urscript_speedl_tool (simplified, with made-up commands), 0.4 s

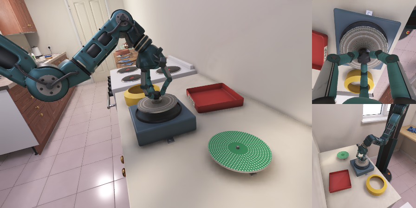R -37 229 551, -1 100 -1, -100 -1 8, 30, tips 0 -24 152, 20 11 152, -20 11 152. Base. Camera 1263, -7 45 89, 99 15 0

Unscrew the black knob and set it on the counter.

speedl(in_tool([0.000, 0.000, -0.008, 0.01, 0.00, -0.81]), a=5)
rq_move(230)
set_thumb([0.000, 0.003, -0.001])
set_index([-0.004, -0.001, -0.003])
set_middle([0.004, -0.003, -0.003])
set_base([0.000, 0.000, 0.000])
